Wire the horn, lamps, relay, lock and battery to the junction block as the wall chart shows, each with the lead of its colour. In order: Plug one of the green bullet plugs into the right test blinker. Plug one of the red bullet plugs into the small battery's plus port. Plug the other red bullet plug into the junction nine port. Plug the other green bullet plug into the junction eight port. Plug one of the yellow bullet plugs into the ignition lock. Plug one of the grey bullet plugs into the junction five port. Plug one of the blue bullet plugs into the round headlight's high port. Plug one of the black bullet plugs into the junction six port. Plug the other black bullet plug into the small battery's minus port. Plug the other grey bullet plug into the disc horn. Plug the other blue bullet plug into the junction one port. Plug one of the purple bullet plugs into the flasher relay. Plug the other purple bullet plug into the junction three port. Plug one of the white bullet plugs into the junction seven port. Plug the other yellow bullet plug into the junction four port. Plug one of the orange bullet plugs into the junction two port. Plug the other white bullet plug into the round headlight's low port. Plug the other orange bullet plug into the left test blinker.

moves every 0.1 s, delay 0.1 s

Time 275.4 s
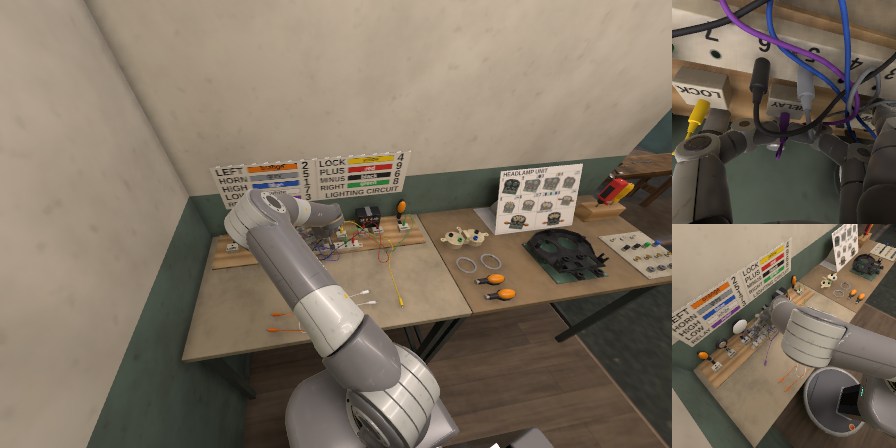C545 R482709443484584551405501468010t500482657i530609669m500515659r470617663e459588340

Rt500498500i500519484m500504500
Ri500513488m500502501
R501498499i500502498
R501495496
R504487493
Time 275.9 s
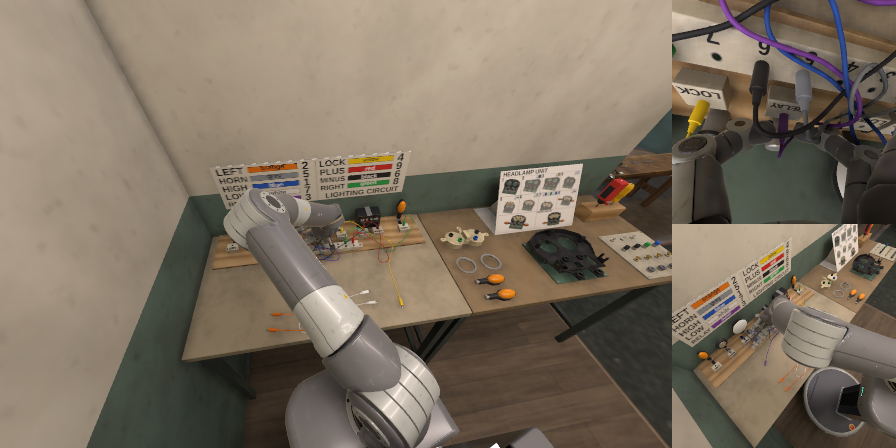C545 R482709442483585551406501467018t500479657i530627654m500520660r470624657e459588339

R512475493i500499501m500499500e504482493
R514470488495502500500e506476491
R509474477487505500500i500498502m500498500e507473489
R503480469483508500500e503477486
R495491461480510499500i500499501e495488485
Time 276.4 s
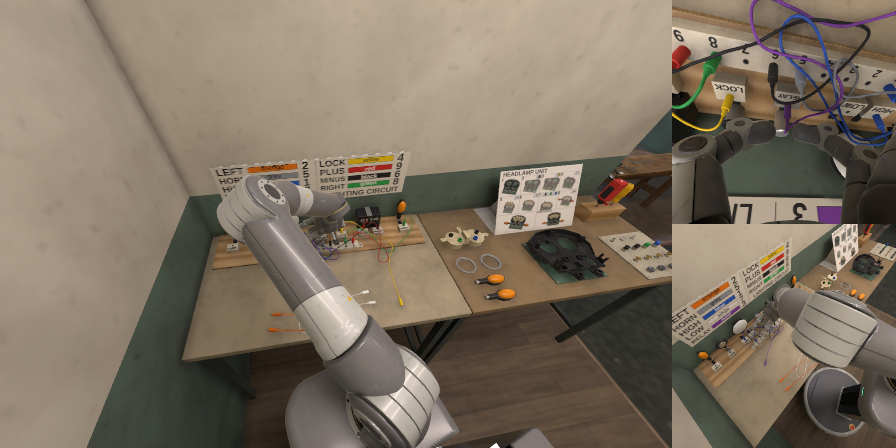C545 R487696434485590541404497471017t500479657i530626656m500519660r470625657e461577335

R489500457478511498500e488498486
R482506454478514497500
R476510450479517497500
R471513450482520500500
R466514454484522503500
